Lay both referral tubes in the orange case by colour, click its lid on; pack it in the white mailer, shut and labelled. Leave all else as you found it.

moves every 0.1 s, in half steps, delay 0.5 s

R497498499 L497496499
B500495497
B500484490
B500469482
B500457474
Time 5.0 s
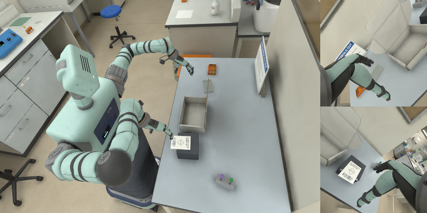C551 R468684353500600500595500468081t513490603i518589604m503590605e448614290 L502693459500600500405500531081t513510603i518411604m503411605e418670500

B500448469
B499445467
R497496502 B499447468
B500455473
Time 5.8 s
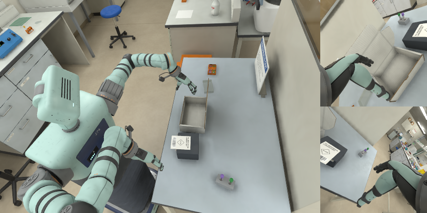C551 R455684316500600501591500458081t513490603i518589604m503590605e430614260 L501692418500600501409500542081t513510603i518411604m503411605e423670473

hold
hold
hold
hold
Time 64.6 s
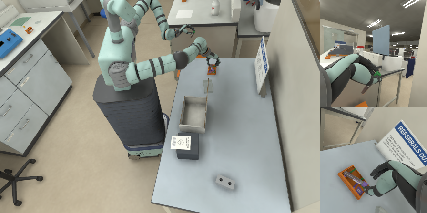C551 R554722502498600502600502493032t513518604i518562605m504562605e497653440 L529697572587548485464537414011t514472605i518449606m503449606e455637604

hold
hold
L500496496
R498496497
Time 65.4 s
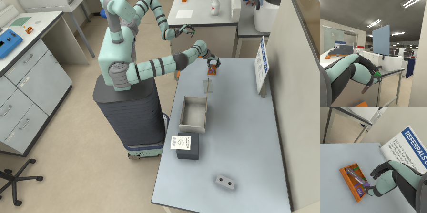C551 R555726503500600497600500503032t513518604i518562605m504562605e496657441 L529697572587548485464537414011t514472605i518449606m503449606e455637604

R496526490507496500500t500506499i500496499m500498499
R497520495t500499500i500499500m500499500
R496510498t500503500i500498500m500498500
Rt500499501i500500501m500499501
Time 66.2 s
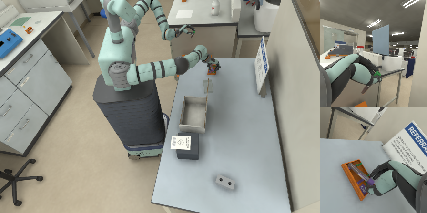C551 R555732501500600501600500505026t513521604i518559605m504559605e497661438 L529697572587548485464537414011t514472605i518449606m503449606e455637604

R499494498t500504500i500496500
Rt500504500i500495500m500495500
Rt500503500i500495500m500496500
Rt500503500i500495500m500496500
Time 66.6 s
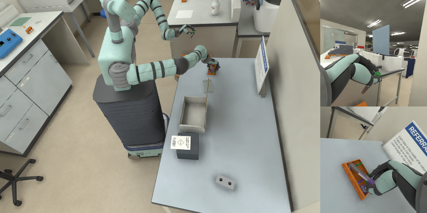C551 R555732501500600501600500505025t513521604i518558605m504559606e496661438 L529697572587548485464537414011t514472605i518449606m503449606e455637604

Rt500501500i500495500m500495500
Ri500499500m500499500
Rt500505499i500498499m500499499
Rt500508498i500497499
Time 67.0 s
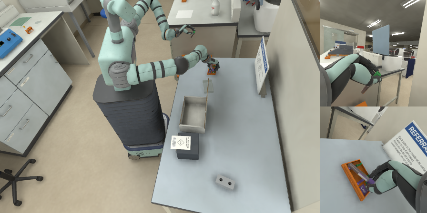C551 R555732501500600501600500505016t513525604i518554605m504552605e496661439 L529697572587548485464537414011t513472605i518449606m503449606e455637604

hold
Rt500508498i500495499m500497499
Rt500507498
hold
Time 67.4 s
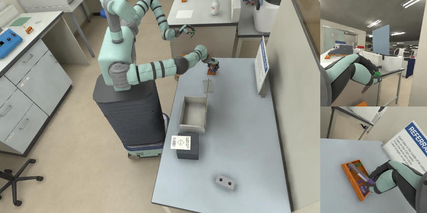C551 R555732501500600501600500505013t513524605i518551606m504550606e496661439 L529697572587548485464537414011t513472605i518449606m503449606e455637604

hold
R494494499494506499500
R490492499490514499500
R486492500493520500500
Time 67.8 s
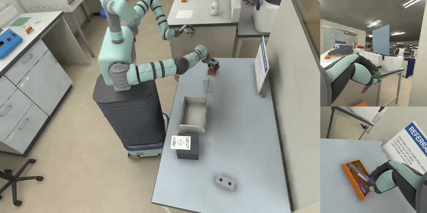C551 R555732501500600501600500505012t513526604i518551606m504551605e496661439 L529697572587548485464537414011t513472605i518449606m503449606e455637604

R484494501497526499500
R483496499500528500500
R483498499503526501500
R487498498504520500500
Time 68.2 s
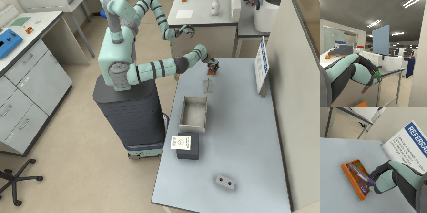C551 R554732501500600497600500500012t513526604i518550606m503551605e496660441 L529697572587548485464537414011t513472605i518449606m503449606e455637604

R493500497506510499500
R495500496508504497500
R495500496508502497500
R498500497506500499500
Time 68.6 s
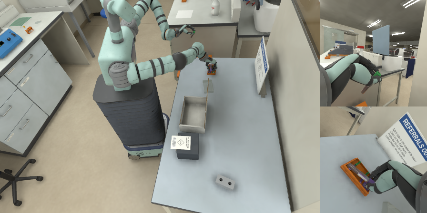C551 R551731502499600497599500483012t513526604i518550606m503551605e495659445 L529697572587548485464537414011t513472605i518449606m503449606e455637604

R498498497t501507498i499495498
hold
hold
Rt501505499i500497499m500498499
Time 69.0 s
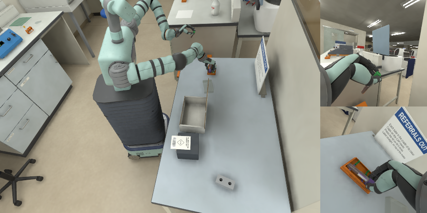C551 R550732502501600502597500475012t513526604i518550606m503551605e495659445 L529697572587548485464537414011t513472605i518449606m503449606e456637604

Rt500502500i500499500m500499500
Rt500499500i500501500m500501500
Rt500499500i500501500m500502500
Rt500498500i500502500m500503500
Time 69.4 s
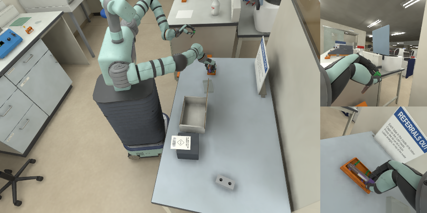C551 R550732501501600503597500476012t513526604i517550605m503550605e495660443 L529697572587548485464537414011t513472605i518449606m503449606e455637604

Rt500498500i500503500m500503500
Rt500496500i500504500m500504500
Rt500498500i500505500m500504500
hold
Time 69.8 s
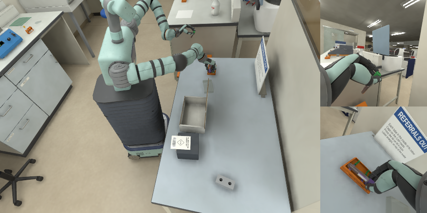C551 R550732501501600503597500476014t513525605i517551606m503551605e495660443 L529697572587548485464537414011t513472605i518449606m503449606e455637604

hold
hold
hold
hold
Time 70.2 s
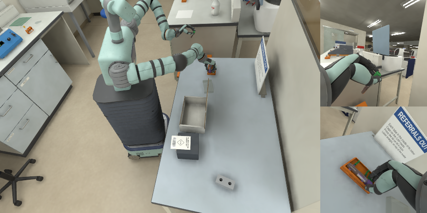C551 R550732501501600503597500476020t513522605i517554606m503555605e495660443 L529697572587548485464537414011t513472605i518449606m503449606e456637604

hold
hold
hold
hold
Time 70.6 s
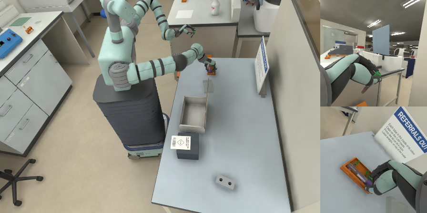C551 R550732501501600503597500476023t513522605i518557606m503557605e495660443 L529697572587548485464537414011t513472605i518449606m503449606e456637604

Le494510506
hold
R497488499t500495500i500504500m500505500 L503490493498504497500e491510508
R499474498t500491500i500508500m500509500 L514478484494510494500
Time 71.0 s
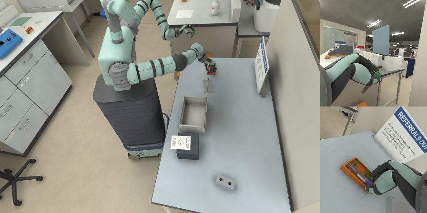C551 R550732501501600503597500476023t513522605i518557606m503557605e495660443 L529697572587548485464537414011t513472605i518449606m503449606e456637604

R501460490502502499500t500492500m500508500 L525468475492516491500
R504444479504508502500 L536458466490524487500
R512436462510516505500 L541454460487530487500
R523436441516524507500 L542450458488534488500
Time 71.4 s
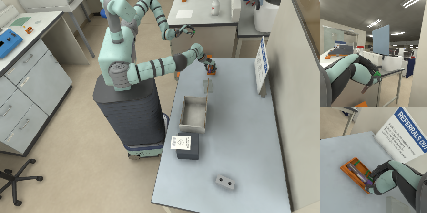C551 R550732501501600503597500476023t513522605i518558606m503557605e495660443 L529697572587547484464537414011t513472605i518449606m503449606e454638605

R527438429517530508500e511476437 L540452454492536491500
R525438426517532508500 L539454453493536493500
R521440424517530508500 L537458454495536496500
R518440423519530507500 L534460453496536498500
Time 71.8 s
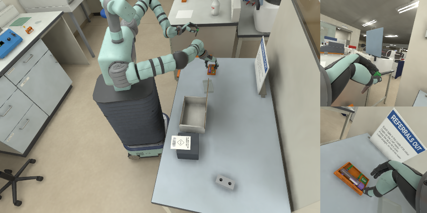C551 R551723499500600506596502471039t512514605i518565606m503566605e496654441 L536690566586539468455534418011t513472605i518449606m503449606e453637605

R515444422518532510500 L531462451500536500500
R510444421518532510500 L528466447504536502500
R507446420517532508500 L526470446506536506500
R503448418517532508500 L522474444510536508500e529482478
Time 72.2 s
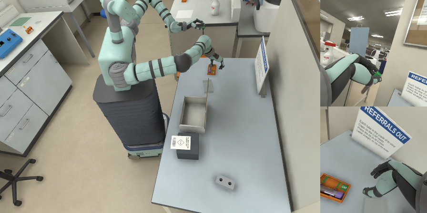C551 R557709484498598520587512452040t512513605i518565606m503566605e499646426 L545680555577531444436532430011t513472605i518449606m503449606e453634604

R498452417515532509500 L517478445512534509500e530484477
R493454417515532509500 L515482444515532509500e530494479
R491456416514532508500 L510486444518530510500e527502483
R485460415514532508500 L506492445522528512500e529506482
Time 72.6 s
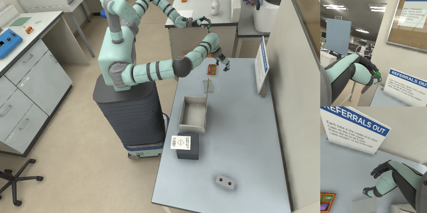C551 R560697467498594534572525435040t512513605i518565606m503566605e498640411 L552673544558532426419532451011t513472605i518449606m503449606e456632602

R481462416514532508500 L501498445525524513500e532516483
R476466416514534508500 L499504444525522513500e532532487
R475468417514534508500 L494510445526520512500e534528483
R472470416514534508500 L492516446529518513500e536510471
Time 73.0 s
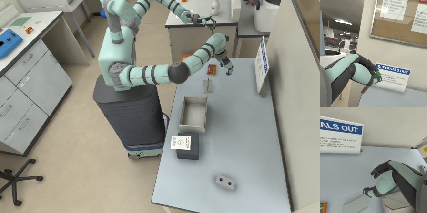C551 R560687450502589546552538423040t512513605i518565606m503566605e494635397 L555670531535544417407529476011t513472605i518449606m503449606e462629598

R470472417513534506500 L489522448531516512500e537488461
R471476419511534507500 L485528448532514511500
R471476422511534507500 L484534451534512510500
R470478425512534504500 L483544454536510508500
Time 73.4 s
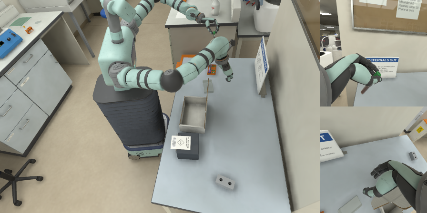C551 R556679431511584554529549418040t512513605i518565606m503566605e486632383 L556672519514561422402522499011t513472605i518449606m503449606e467632595

R473478425512534504500 L484550458535508507500
R473480430512532504500 L483556461535506504500
R478482441509528504500 L484564467537504503500
R483486457507520503500 L486574473538502500500
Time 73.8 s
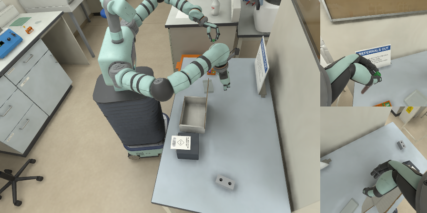C551 R551674413522578558504559419040t512513605i518565606m503566605e477631371 L553678509500579438402511514011t513472605i518449606m503449606e475630587

R489490474506512501500 L492584479536502497500
L498592485535502495500
R498496501 L507596493534502493500
L521592504529502489500
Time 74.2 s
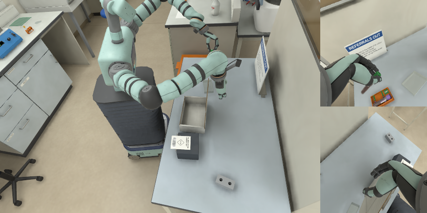C551 R545670397534574558483566427040t512513605i518565606m503566605e466630362 L550692500493592462402502522011t513472605i518449606m503449606e482624575

L526578508521504489500
L522554510515504493500
L516530511509502495500
L506510506
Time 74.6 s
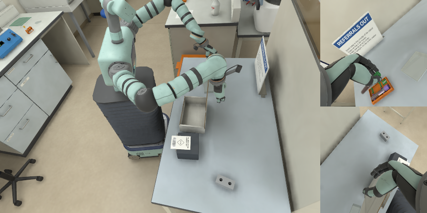C551 R544668392538572558477568431040t512513605i518565606m503566605e462630360 L549712497495599489403498523011t513472605i518449606m503449606e490626559

hold
hold
hold
hold
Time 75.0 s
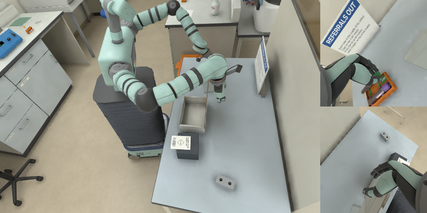C551 R544668392538572558477568431040t512513605i518565606m503566605e462630360 L555727498500600504403499525011t513472605i518449606m503449606e495636549

hold
R497496507 L499498506
L497498507
hold
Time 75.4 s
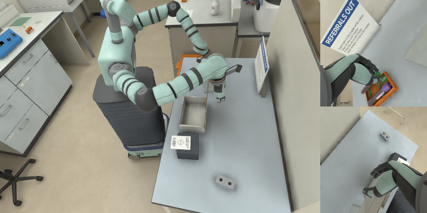C551 R544668392538572558477568431040t512513605i518565606m503566605e462630360 L556728499502600504403500526011t513472605i518449606m503449606e495638548

hold
L497500502498500501500t502488496
L495504503496500500500
L495508503496500500500
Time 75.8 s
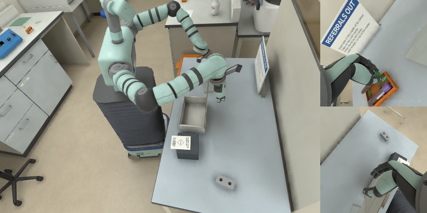C551 R544668392538572558477568431040t512513605i518565606m503566605e462630360 L556728499502600504403500526011t513472605i518449606m503449606e495638549

L495510503496500500500
L497510502
L498508501
hold
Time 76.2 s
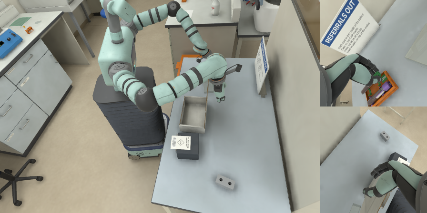C551 R544668392538572558477568431040t512513605i518565606m503566605e463630360 L556729499501600503403500526011t514472605i518449606m503449606e495639550

L497498502
hold
hold
Lt500491498i499506498m500503499
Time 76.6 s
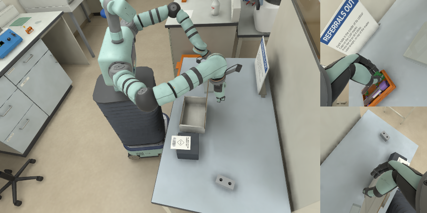C551 R544668393538572558477568431040t512513605i518565606m503566605e463630360 L555731499501600501403501526011t514472605i518449606m503449606e496641550

Lt500497499i500502499m500501499
Lt500501500i500499500m500499500
Lt500501500i500498500m500498500
Lt500501500i500498500m500498500
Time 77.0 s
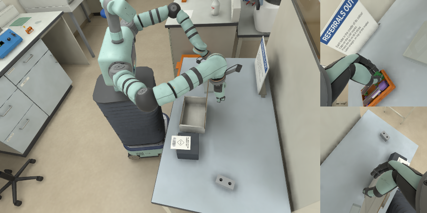C551 R544668392538572558477568431040t512513605i518565606m503566605e463630360 L555732499501600501403501526011t514472605i518449606m503449606e496641550

Lt500502500i500497500m500497500
Lt500505500i500495500m500495500
Li500497500m500496500
Lt500503500m500498500
